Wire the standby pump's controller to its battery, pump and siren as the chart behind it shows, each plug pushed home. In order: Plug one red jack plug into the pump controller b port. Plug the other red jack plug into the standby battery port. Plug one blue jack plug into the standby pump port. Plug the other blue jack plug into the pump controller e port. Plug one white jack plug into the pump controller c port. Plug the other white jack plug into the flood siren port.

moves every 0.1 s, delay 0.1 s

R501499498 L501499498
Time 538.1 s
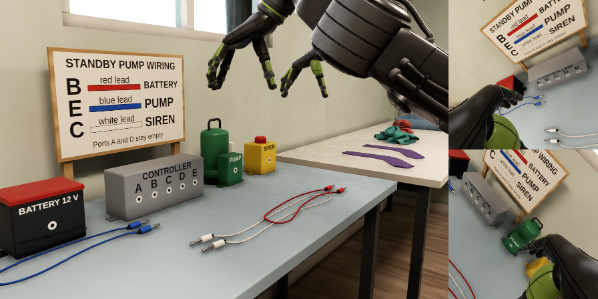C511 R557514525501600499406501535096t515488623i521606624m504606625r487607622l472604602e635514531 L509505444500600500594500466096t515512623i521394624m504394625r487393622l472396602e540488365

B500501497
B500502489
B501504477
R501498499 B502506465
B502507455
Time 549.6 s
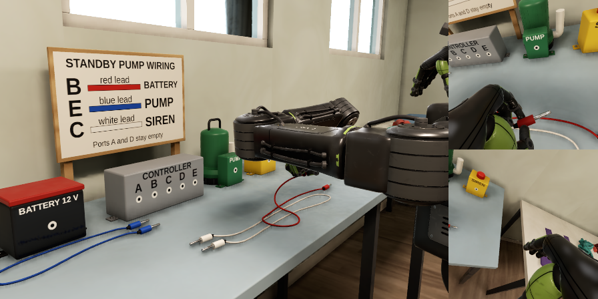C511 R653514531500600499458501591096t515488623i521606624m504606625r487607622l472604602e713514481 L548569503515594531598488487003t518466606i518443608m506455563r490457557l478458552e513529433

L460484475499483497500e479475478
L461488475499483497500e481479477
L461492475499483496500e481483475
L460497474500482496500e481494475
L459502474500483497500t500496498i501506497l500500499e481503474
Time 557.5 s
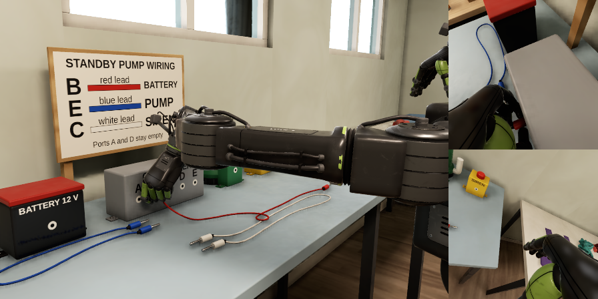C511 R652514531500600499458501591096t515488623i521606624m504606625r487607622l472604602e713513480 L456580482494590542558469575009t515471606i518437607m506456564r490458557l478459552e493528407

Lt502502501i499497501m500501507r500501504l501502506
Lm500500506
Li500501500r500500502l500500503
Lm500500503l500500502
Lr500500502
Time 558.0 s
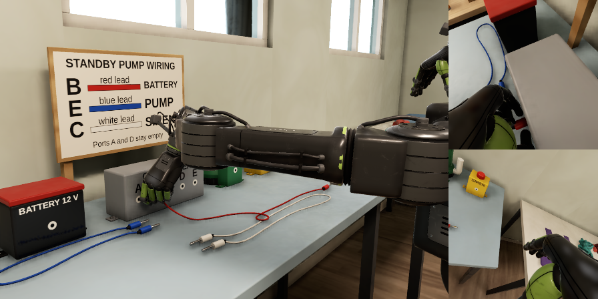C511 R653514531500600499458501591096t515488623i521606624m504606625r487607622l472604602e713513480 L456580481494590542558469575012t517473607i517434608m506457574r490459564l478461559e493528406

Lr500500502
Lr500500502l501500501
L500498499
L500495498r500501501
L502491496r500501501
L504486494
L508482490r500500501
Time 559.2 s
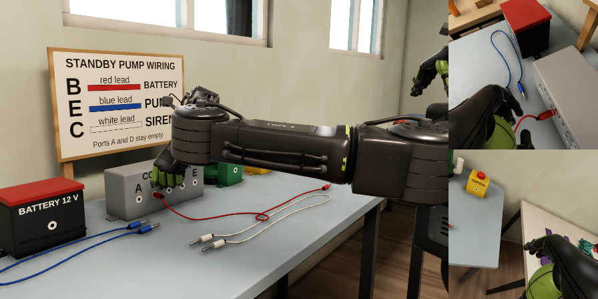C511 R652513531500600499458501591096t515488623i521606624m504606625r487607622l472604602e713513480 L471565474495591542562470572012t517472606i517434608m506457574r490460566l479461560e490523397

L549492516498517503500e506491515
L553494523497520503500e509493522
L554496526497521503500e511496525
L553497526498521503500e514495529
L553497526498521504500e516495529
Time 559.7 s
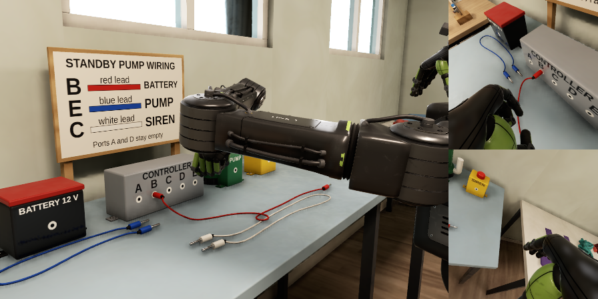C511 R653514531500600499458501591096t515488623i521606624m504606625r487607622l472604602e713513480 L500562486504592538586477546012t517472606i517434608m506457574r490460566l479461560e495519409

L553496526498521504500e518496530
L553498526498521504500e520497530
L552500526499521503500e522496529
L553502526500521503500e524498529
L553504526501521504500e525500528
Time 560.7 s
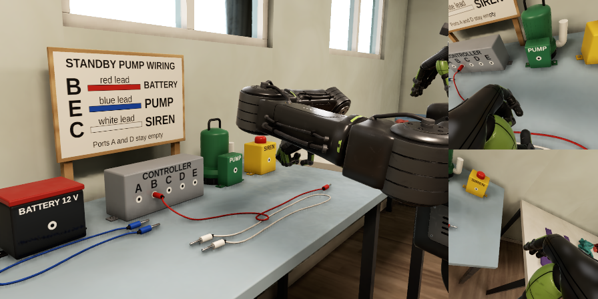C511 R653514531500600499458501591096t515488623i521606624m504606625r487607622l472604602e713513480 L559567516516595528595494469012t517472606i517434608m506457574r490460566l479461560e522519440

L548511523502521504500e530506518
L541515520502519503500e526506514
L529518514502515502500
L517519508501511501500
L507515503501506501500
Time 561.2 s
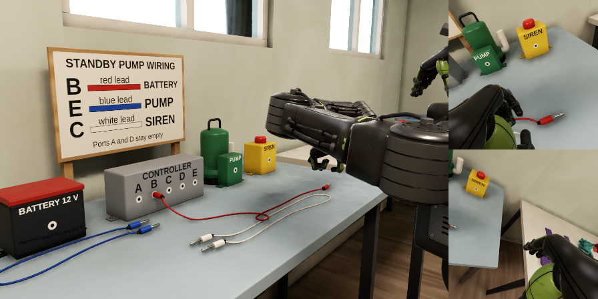C511 R653514531500600499458501591096t515488623i521606624m504606625r487607622l472604602e713513480 L578575526518595525582499442012t517472606i517434608m506457574r490460566l479461560e534523447

L501511500
hold
hold
hold
hold
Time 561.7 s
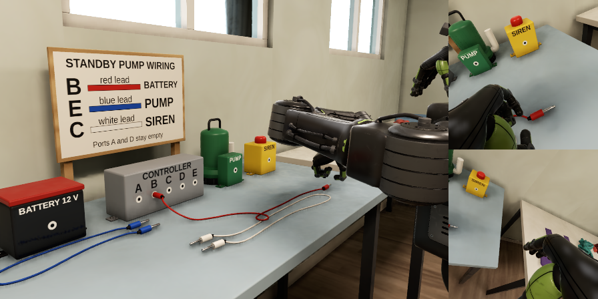C511 R653514531500600499458501591096t515488623i521606624m504606625r487607622l472604602e713513480 L579579527518595525580500439012t517472606i517434608m506457574r490460566l479461560e535525447

hold
L498499498
hold
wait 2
L500503503
L500508508
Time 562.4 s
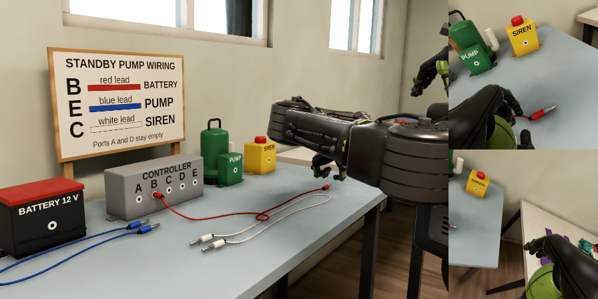C511 R653514531500600499458501591096t515488623i521606624m504606625r487607622l472604602e713513480 L579580528518595525580500439012t517472606i517434608m506457574r490460566l479461560e535525447

L500513512
L500514513501499500500
L499513510e510516503
L497511506e504517501
L497510503e504515501
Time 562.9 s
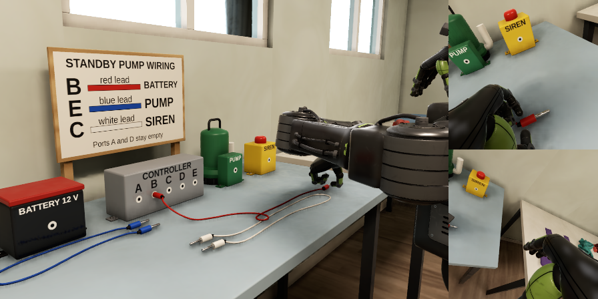C511 R653514531500600499458501591096t515488623i521606624m504606625r487607622l472604602e713514481 L579587533518595525580500440012t517472606i517434608m506457574r490460566l479461560e539532449

Re499502501 L497509501e503513499
L498506500e502511500
L498507499e501510500
Le501504500
hold
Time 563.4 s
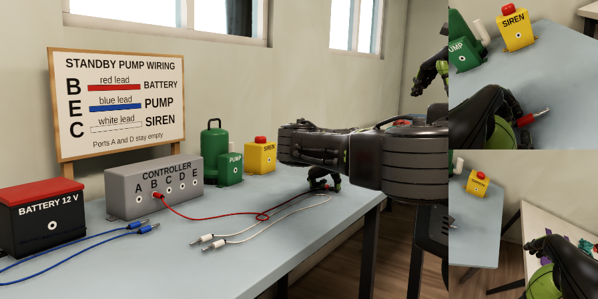C511 R653514531500600499458501591096t515488623i521606624m504606625r487607622l472604602e713514481 L578591534518595525580501440012t517472606i517434608m506457574r490460566l479461560e539537448

Lt500500501
Lt500495501i500505500
hold
Lt500496500i501505500
Lt500498500i501505500
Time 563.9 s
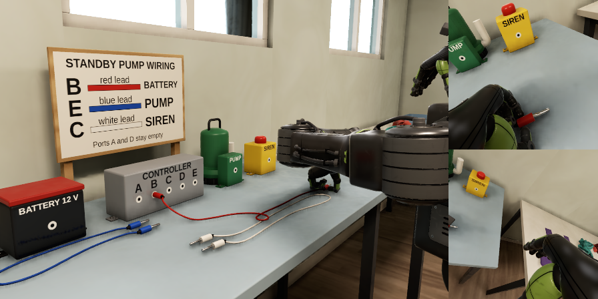C511 R653514531500600499458501591096t515488623i521606624m504606625r487607622l472604602e713514481 L578591534518595525580500440006t518469606i518439608m506457574r490460566l479461560e539537448

Lt500498500i501505500
Li500505500
Lt500500499i500501499
Lt500498498i500503498m500500498r500500498l500500498
Lt500495498i501504497m500500497r500500497
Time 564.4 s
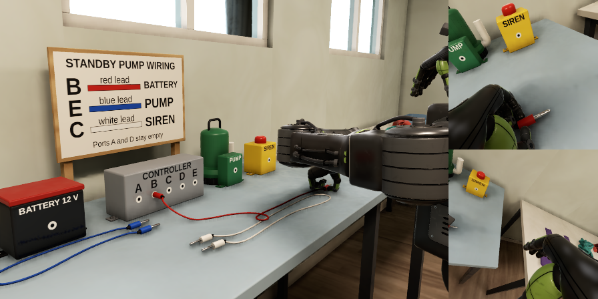C511 R653514531500600499458501591096t515488623i521606624m504606625r487607622l472604602e713514481 L578591534518595525580501440003t518468606i518442607m506457574r490460566l479461559e539537448

Lm500500497r500500497l501500497
Lt500495499i501506498m500500497r500500497
Lt500495498m500500497r500500497l501499497
Lm500500497r500500497
Lm500500497r500500497l500500498
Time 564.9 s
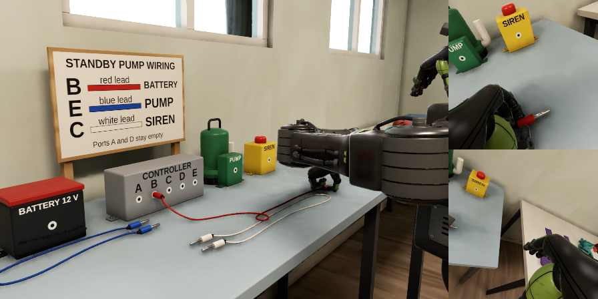C511 R653514531500600499458501591096t515488623i521606624m504606625r487607622l472604602e713514481 L578591534518595526580501440002t518466606i519442608m506457569r490460561l479460555e539537448

Lm500500497r500499497l500500498
hold
L499499498m500500497r500499498l500499498
L499496498
L498490498
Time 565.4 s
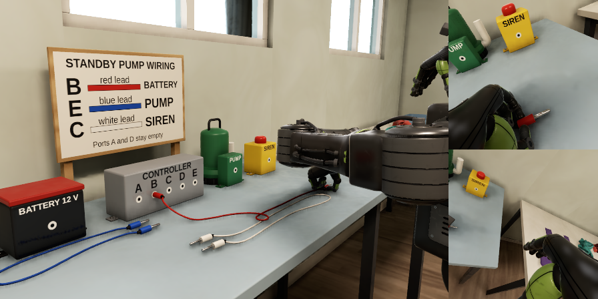C511 R653514531500600499458501591096t515488623i521606624m504606625r487607622l472604602e713514481 L577590534518595525580501440002t518466606i518442608m507457564r490459557l479459552e539537448

L497485496500499499500t500498499i501505498m500499499r499499499l500499499
L492483491500497499500t500499499i501503498m500499500l500499500
L484483485500495499500m500499502r500499501l500500501
L475484478499492498500r500500502
L469487472499490498500i500504498m500500502l501501502
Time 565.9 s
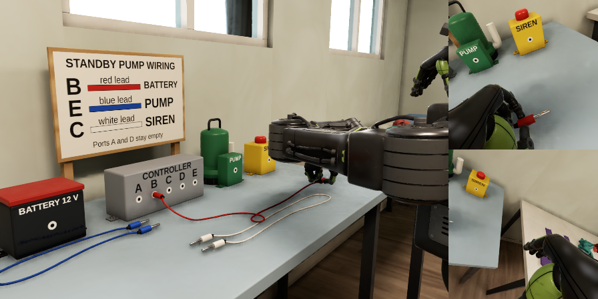C511 R653514531500600499458501591096t515488623i521606624m504606625r487607622l472604602e713514481 L569582527518595526586498449003t518466606i519442608m507455565r490458558l478459552e531534445

L465488469499489498500t500498499i501505498l501500501e467493482
L464488467499489497500m500500499r500500499e467491480
L463488466499489497500t500497498i501506497r500499498l500499499
L463488467499488498500t500496498i501507497m500500498l500499498
L463489467499488498500i501507496
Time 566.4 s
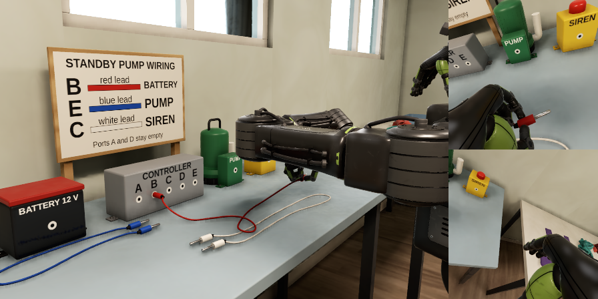C511 R653513531500600499458501591096t515488623i521606624m504606625r487607622l472604602e713514481 L551576511516594529594494466002t518466606i519442608m507456564r490457557l478458552e513531434

L463489467499488497500e473495475
L463489466498488497500m500499499r500499499e474495473
L463488466499489498500e476496471
L463489467499489498500e477495469
L463488467499488497500
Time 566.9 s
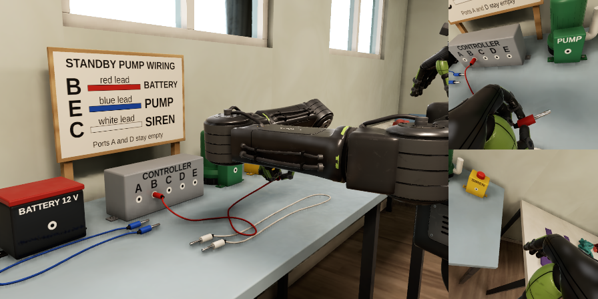C511 R653514531500600499458501591096t515488623i521606624m504606625r487607622l472604602e713514481 L531571493514594532599490487003t518466606i519443608m507455563r490457556l478458551e499529418

L463488467498488497500
L463488467499489498500
L463490467499489498500i501505497
L463492467499488498500t500498499i500504498e485496463
L463495467500488497500t500499499i500503498m500501502r500501501l500501501
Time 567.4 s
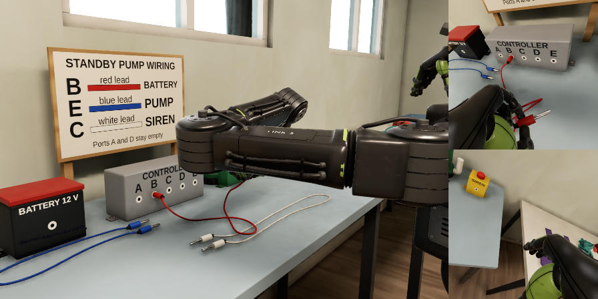C511 R653513531500600499458501591096t515488623i521606624m504606625r487607622l472604602e713514481 L509565473511594533598484512003t518466606i518442608m507455563r490457556l478458551e490527399

L463498467500488497500r500501502l500501502
L464502466500489498500m500501503r500501502
L463503466501489498500r500501502
L463505467501488498500
L463505466501488498500
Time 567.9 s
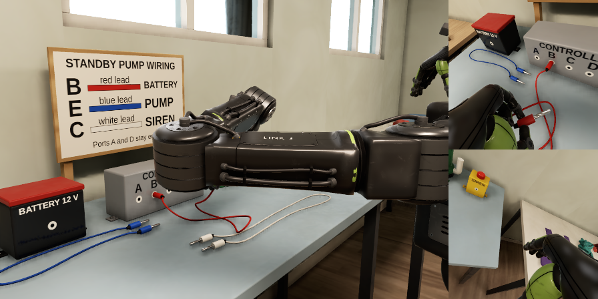C511 R652514531500600499458501591096t515488623i521606624m504606625r487607622l472604602e713514481 L488567455508593537592479533002t518466606i518442608m507456566r490459559l478459553e486529377

L463505467501488498500
L464505467501488498500
L464505467501488498500
L464505466501489498500
L464505467501489498500
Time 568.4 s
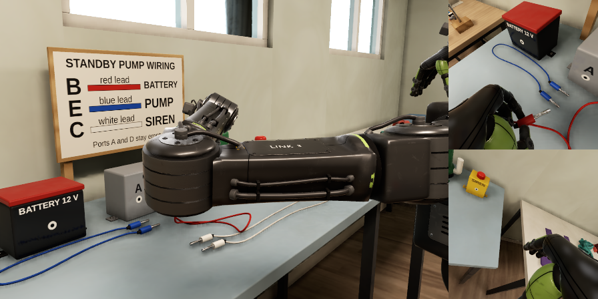C511 R652513531500600499458501591096t515488623i521606624m504606625r487607622l472604602e713514481 L470570439504592540583475550002t518466606i518442608m507456566r490459559l478459553e487530357

L463505467501488498500
L463505467501488498500
L464505467501488499500
L464505467501489499500
L465505469501489498500
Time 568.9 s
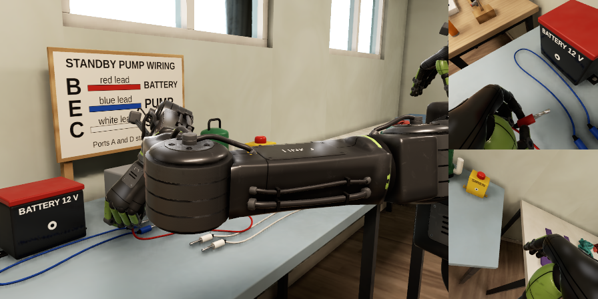C511 R652513531500600499458501591096t515488623i521606624m504606625r487607622l472604602e713514481 L449573421498591542569471566002t518466606i518442608m507456566r490459559l478459553e491529345

L467507474501491498500
L471509481501493499500
L478510490500496500500i501504498l501500501
L484510498i501505498l501500500
L490508502500499501500m500500499r500499499
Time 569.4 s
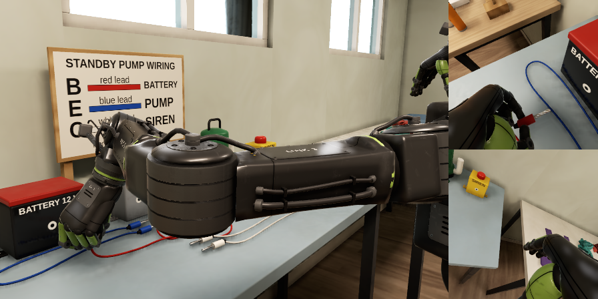C511 R652513531500600499458501591096t515488623i521606624m504606625r487607622l472604602e713514481 L434579412496590542561469573002t518466606i518442608m507456566r490459559l479459554e491529344

L496505503i501504498
L499501502m500500501r499500500
Lm500500501
Ll500500501
L501499500
hold
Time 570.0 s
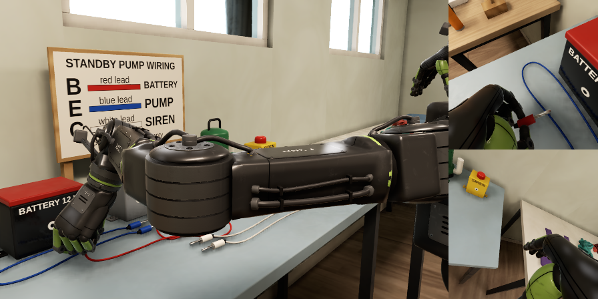C511 R652513531500600499458501591096t515488623i521606624m504606625r487607622l472604602e713514481 L433580413495590543561469573002t518466606i519442608m507456567r489458559l478459554e491530346

hold
L502499501
hold
hold
L501499500
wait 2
L496498503
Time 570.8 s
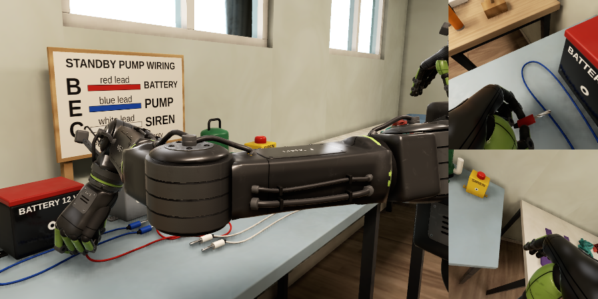C511 R652513531500600499458501591096t515488623i521606624m504606625r487607622l472604602e713514481 L434580413495590543561469573002t518466606i519442608m507456567r489458559l478459554e491530346

L490498507
L486498510500499499500
L484498511
L485498512500499500500
L486498511500499501500
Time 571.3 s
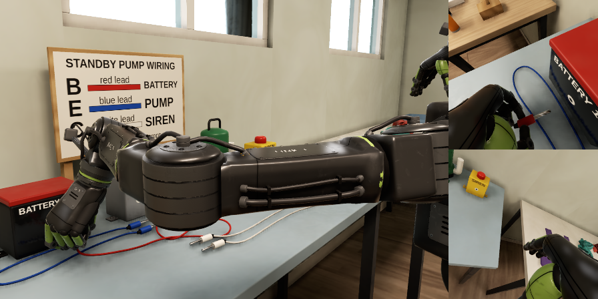C511 R652513531500600499458501591096t515488623i521606624m504606625r487607622l472604602e713514481 L426580419496590542560468574002t518466606i519442608m507456567r489458559l478459554e488531355

L489498509500499501500
L491498507
L493498505
L495498505
L496498505
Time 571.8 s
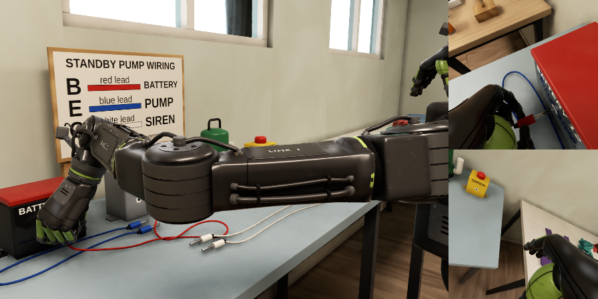C511 R652513531500600499458501591096t515488623i521606624m504606625r487607622l472604602e713514481 L421580423495591542559469574002t518466606i519442608m507456567r489458559l478459554e487532361

L496499504
L496499503
L497499502
L499498501
hold
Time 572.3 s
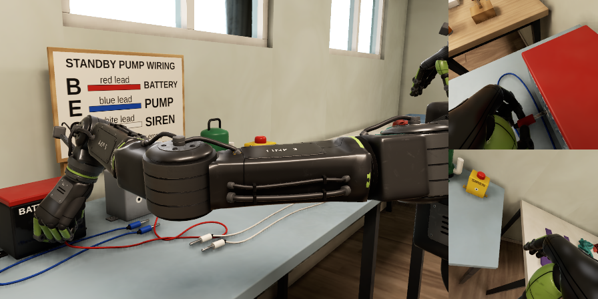C511 R652513531500600499458501591096t515488623i521606624m504606625r487607622l472604602e713514481 L419580425495590542559469574002t518466606i519442608m507456567r489458559l478459554e486533365

hold
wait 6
L500498500i500505497
L500498501t500496499i501507496l501500499
L500498503t501494498i502509495m500499498r500499498l500500498
L499498504
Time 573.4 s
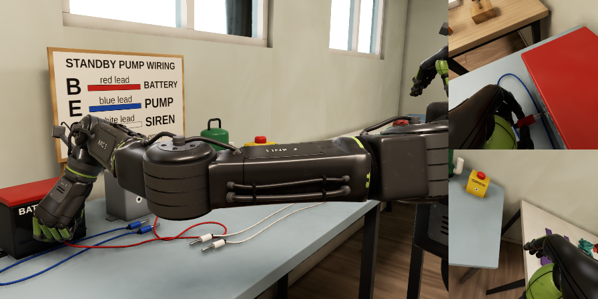C511 R652513531500600499458501591096t515488623i521606624m504606625r487607622l472604602e713514481 L418580425495591542559469574002t518466606i519443608m507456566r490458559l478459553e486533365

L497498504t500493497m500499497r500499498l500499498
L496499506t501491496i501510495
L495499507t501489495i501512494
L495499507t502488494i502513492r500500499
L495498507t502486493i503514491
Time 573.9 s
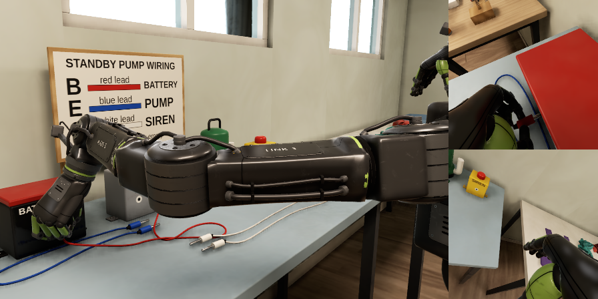C511 R652513531500600499458501591096t515488623i521606624m504606625r487607622l472604602e713514481 L417580426495591542559469575002t517466606i518443608m507455563r490457557l478458551e486533369

L494498508t503485492i503516490
L493498510t504484492
L493499511i503516490
L493499511
L494499509
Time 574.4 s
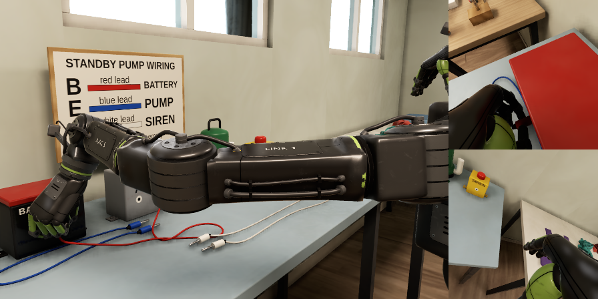C511 R652513531500600499458501591096t515488623i521606624m504606625r487607622l472604602e713514481 L414580429494591542558469575001t516465605i519443608m507455563r490457556l478458551e486533374

hold
L497498507
hold
hold
L499499503t502492496i501509495
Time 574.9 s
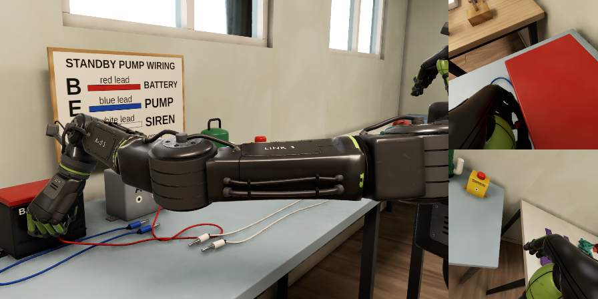C511 R653513530500600499458501591096t515488623i521606624m504606625r487607622l472604602e713514481 L414579429494591542558469575001t515465605i519443608m507455563r490457556l478458551e486533374

L500499500t501500500i500501500
L500499500t500502500i500498500
Lt500504501i500497500
Lt500507501i499492499m500501503r500501502l500501501
Lt501508501i499492499m500501506r500503503l501502505
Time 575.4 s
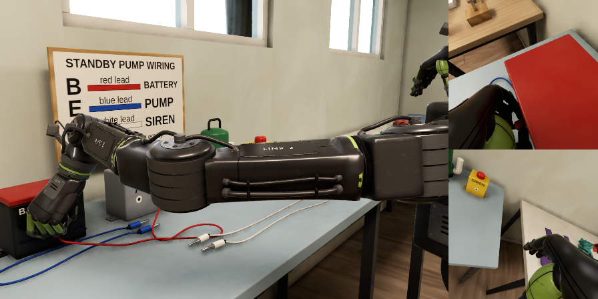C511 R652513531500600499458501591096t515488623i521606624m504606625r487607622l472604602e713514481 L413580429494590542559469574008t515470606i518438608m507455564r490458557l478458551e486533373

Lt502503500i499495500m500502507r500502506l500501503
Li500499500m500501507r500501504l501502503
Li500501500l501502503
Lt501499500m500499503r500500502
Lr500500502
